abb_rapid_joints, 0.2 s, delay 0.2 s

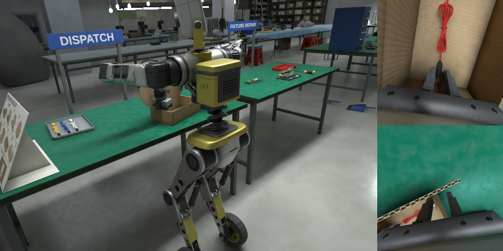R joints 101 62 -108 113 77 -70 55, 466 -275 132, 30 -1 -95, -3 -100 0, 34. L joints 88 14 -112 104 80 -59 14, 359 -28 25, 3 -17 -98, -98 -20 1, 22. Torso joints 381. Base. Camera -732 777 552, 68 -61 -40, -68 -73 -4
T_ROB_R: MoveAbsJ [100.8,62.3,-107.9,112.7,77.2,-69.7,54.9], vmax, fine, tool0;
T_ROB_R: g_MoveTo 33.8;
T_ROB_L: MoveAbsJ [87.8,13.9,-111.9,103.9,80.0,-59.0,14.4], vmax, fine, tool0;
T_ROB_L: g_MoveTo 21.7;
Set_torso [381.5];
Set_base [0.0,0.0,0.0];

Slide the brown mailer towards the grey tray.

T_ROB_R: MoveAbsJ [100.8,62.3,-107.9,112.7,77.1,-69.6,54.9], vmax, fine, tool0;
T_ROB_L: MoveAbsJ [95.3,15.9,-106.7,110.0,87.3,-64.1,15.8], vmax, fine, tool0;
